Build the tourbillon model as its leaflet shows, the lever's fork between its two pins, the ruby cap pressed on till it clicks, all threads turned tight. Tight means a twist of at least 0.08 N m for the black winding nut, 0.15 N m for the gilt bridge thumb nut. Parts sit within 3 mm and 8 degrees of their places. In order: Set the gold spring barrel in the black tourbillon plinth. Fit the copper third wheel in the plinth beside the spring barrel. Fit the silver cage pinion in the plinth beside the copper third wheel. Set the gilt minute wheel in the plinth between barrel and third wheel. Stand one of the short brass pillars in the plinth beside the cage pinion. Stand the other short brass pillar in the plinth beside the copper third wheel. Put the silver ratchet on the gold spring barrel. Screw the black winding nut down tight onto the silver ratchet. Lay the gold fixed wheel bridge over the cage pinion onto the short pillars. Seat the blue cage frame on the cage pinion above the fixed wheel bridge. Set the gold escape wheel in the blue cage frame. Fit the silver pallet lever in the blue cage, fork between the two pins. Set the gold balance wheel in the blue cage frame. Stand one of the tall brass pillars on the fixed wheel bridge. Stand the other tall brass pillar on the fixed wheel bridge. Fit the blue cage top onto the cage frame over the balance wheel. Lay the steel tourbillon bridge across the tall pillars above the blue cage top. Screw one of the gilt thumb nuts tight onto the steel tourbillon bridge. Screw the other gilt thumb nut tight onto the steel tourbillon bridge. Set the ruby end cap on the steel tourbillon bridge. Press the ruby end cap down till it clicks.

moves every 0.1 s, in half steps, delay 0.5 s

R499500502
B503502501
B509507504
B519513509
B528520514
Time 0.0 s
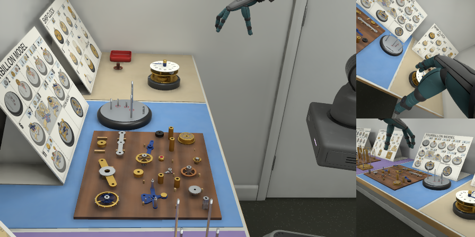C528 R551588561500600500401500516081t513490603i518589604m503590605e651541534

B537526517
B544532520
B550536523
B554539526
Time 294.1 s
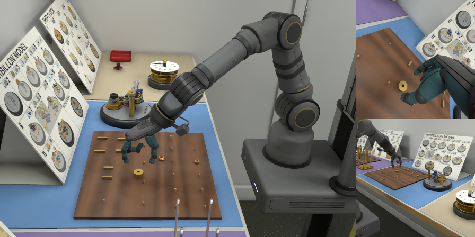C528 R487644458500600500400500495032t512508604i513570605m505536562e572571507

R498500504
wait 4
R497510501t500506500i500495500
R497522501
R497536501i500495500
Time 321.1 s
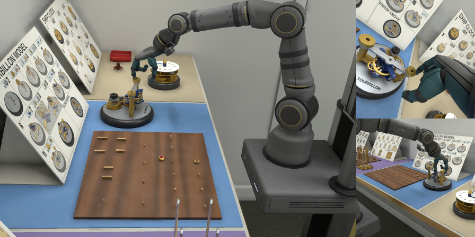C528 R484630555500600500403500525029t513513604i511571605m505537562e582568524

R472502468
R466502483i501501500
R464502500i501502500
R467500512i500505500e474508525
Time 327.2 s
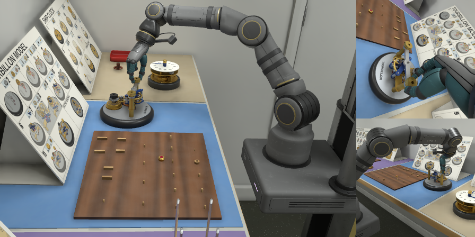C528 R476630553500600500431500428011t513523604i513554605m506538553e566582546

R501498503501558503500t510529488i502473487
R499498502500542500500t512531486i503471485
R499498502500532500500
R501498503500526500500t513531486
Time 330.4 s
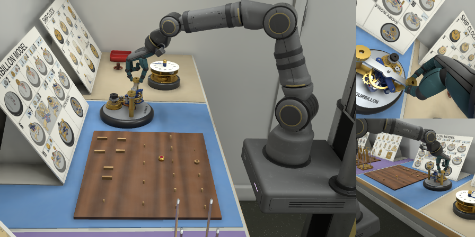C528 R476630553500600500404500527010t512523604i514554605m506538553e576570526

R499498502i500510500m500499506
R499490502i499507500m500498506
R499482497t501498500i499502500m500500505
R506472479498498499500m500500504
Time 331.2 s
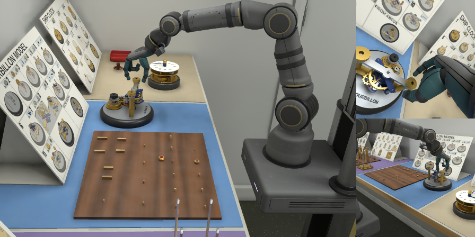C528 R476629553500600500404500528025t512514604i513565605m506536559e576570526

R543498354496484500500
R546500348496484500500
R546500348496484500500
R547500347496484500500
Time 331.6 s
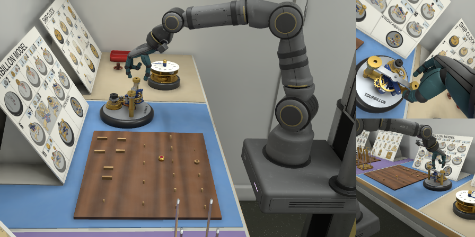C528 R478625545499600499403500525024t512513604i513565605m505536562e579569524

R547502347494482499500
R546508348494482499500
R545518350495482497500
R541542359496482498500
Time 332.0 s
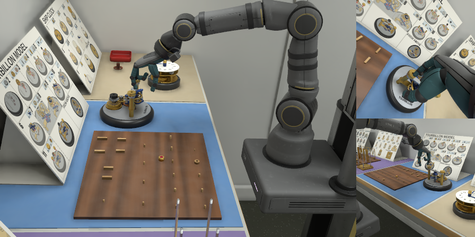C528 R486625519499600497401499516024t512513604i513565605m505536562e590566515

R538564373496484500500
R529582405496486500500
R519586436496488500500
R509576464496490500500
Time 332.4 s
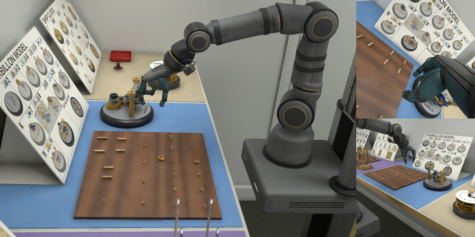C528 R494626495499600494400500506024t512513604i513565605m505536562e596566511

R504560484
R501538494498496499500
hold
hold
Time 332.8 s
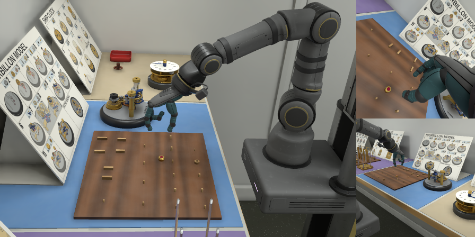C528 R499637478500600493400500499024t512513604i513565605m505536562e595566511

hold
hold
hold
hold
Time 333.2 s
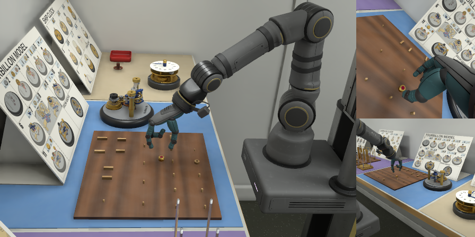C528 R499644476501600491400500496024t512513604i513565605m505536562e591566512

R498498504
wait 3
R499500502
hold
hold
R502512501t500505500i500495500
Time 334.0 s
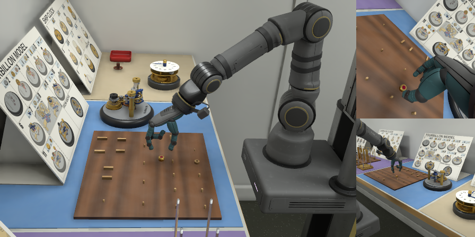C528 R499644476501600491400500495024t512513604i513565605m505536562e591566512

R502524501
R503538499500498500500i500495500
R502544501t500504500i500495500
R502538501i500495500
R499528502t500504500i500495500
Rt500504500i500495500
Rt500504500i500495500
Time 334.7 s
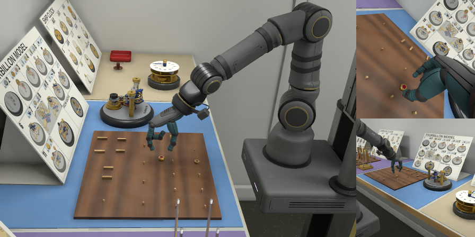C528 R500646476501600491400500495019t513517604i513561605m506536562e590566512

Rt500504500i500495500
Rt500504500i501494500
R502502501t500504500i501493500
Rt500504500i501493499
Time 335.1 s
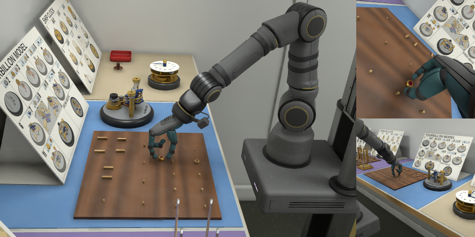C528 R500652476501600491400500495012t513521604i513555605m506536562e587566513

Rt500502499i501495498
Rt501506498i502491496m500500499
Rt501511496i502487495m500500497
Rt501513496
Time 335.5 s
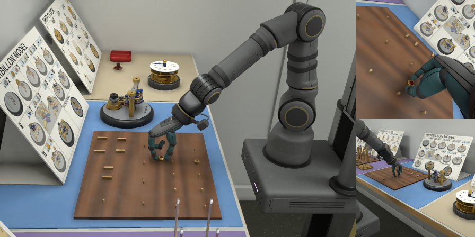C528 R500652476500600491400500495006t513525604i513551606m506536562e587566513

R499498502m500500497
R498490504m500500497
R498474504
R498450504m500500497
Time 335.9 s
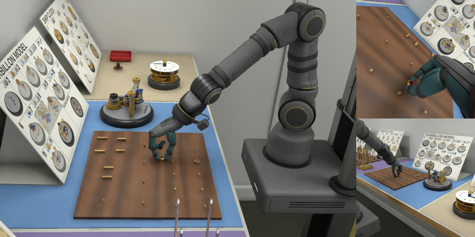C528 R500653476500600491400500495005t513525604i514548605m506536562e587567513

R496428507500502500500
R491404522
R483388543500504500500t502512497m500500498
R473392571500504500500
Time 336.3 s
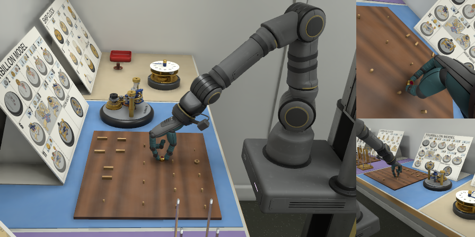C528 R500652476501600491400500495004t512526604i513548605m506537558e588566512

R463408598498504499500
R454434620498504499500m500501498
R450456634500506500500
R448476642
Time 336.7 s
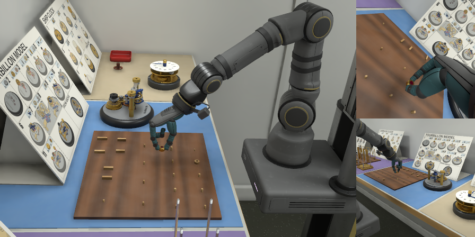C528 R499643477500600492400500496004t512526604i513548605m506537556e593566511

R447490644500506500500
R446496645500506500500
R446500645500506500500
R446500641
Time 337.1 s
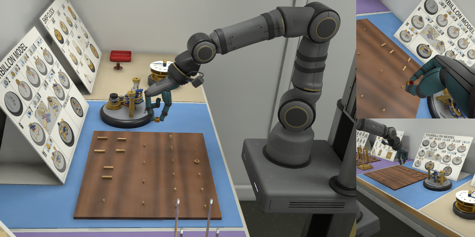C528 R493627493500600491400500498004t513526604i513548605m506537553e595566512

R450502632502504501500
R458506613502504501500
R466510593e461516541
R478514561499504502500
